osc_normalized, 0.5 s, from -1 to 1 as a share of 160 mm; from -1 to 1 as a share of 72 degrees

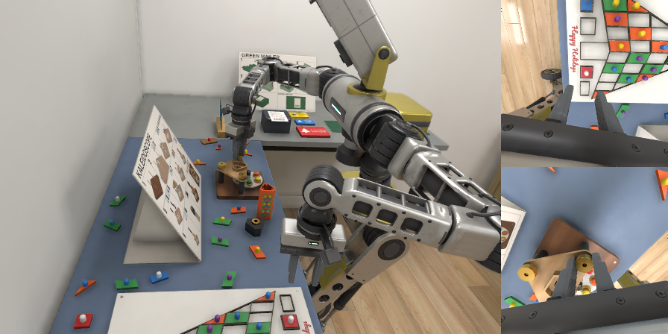R 345 -204 91, 0 1 -100, -68 -73 0, 24. L 280 416 152, 0 0 -100, 98 -21 0, 35. Base. Camera 489 899 675, -15 -86 -49, -99 12 9

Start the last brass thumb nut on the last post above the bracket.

[0.000, 0.001, -0.001, 0.000, 0.000, -0.771, 0.65, 0.000, 0.000, 0.000, 0.000, 0.000, 0.000, 0.37, 0.000, 0.000, 0.000]
